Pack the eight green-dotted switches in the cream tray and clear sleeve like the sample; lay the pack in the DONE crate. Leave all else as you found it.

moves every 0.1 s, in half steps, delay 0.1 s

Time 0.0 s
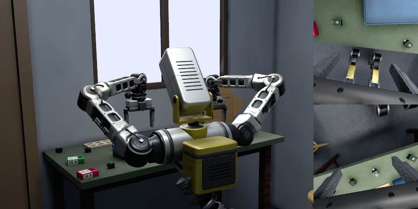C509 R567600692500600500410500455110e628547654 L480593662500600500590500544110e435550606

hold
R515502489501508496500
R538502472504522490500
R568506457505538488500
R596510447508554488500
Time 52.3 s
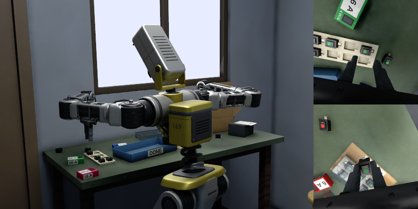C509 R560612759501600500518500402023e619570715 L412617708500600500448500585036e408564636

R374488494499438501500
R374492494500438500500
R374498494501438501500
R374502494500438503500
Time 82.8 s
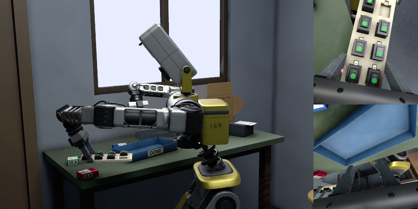C509 R480603722521582447593500537051e539568758 L432616625547588502505500400083e455561572

hold
B495500507
B487500520
R501500499 B477499535
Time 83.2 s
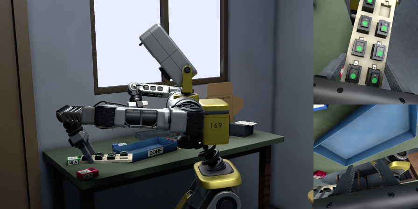C509 R479604721523582447592500540051e538568758 L434616623547588503507500400083e459561570

B468499547
L501498499 B461498558
R501500499 B456497566
R500500497500498500500 L501498499 B453497572
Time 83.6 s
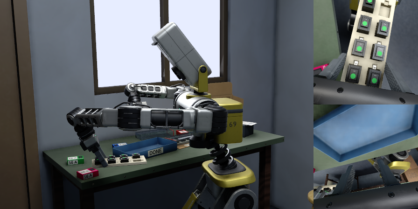C509 R481604713530582451585500552051e534568758 L450616609546588510521500402083e477561562

R500500500 B451497574
B452497573
B454497568
B459497562
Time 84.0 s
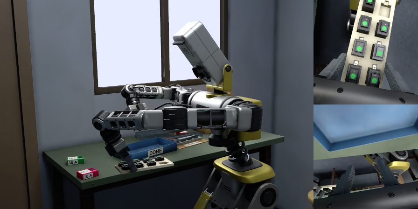C509 R485604701540582459571500570051e527568757 L477616593542588520542500409083e515561553

B465498553
B473499541
B482499528
R499500501500502500500 L499500501 B492500513
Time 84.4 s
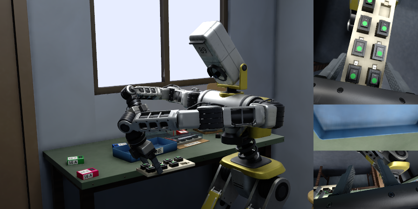C509 R489604694546582465560500580051e522568755 L497616586539588526555500416083e543561552

B496500499
R500500500 L497500500 B492500487
B482500476
R503500505 L502498504 B473501464
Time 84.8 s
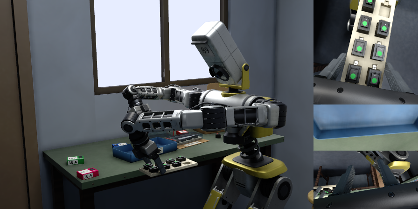C509 R492604697545582465562500579051e524568757 L499616589540588525554500416083e546561554

L502498504 B465502454
B459502445
B454502437
B449503431
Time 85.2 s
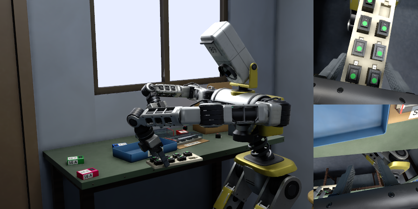C509 R514604719540582458573500569051e552568771 L505616611543588519541500409083e547561567

R501500501 B445504426
L501498501 B443504423
B443504422
B443504422
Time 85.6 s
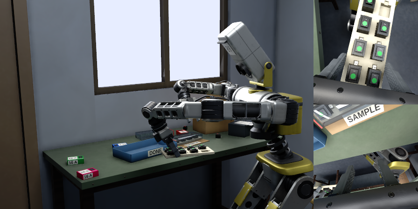C509 R554604745529582450586500551051e601568787 L521616642546588509519500402083e551561589

B444504424
R501498499 B447504428
B452504434
B457503442
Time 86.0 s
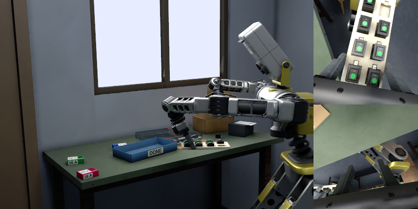C509 R598604761517582445595500530051e654568792 L543616668547588498497500400083e561561611

L497500497 B463502450
B471501459
R496500499 L499500499 B479500470
L499500499 B486500481
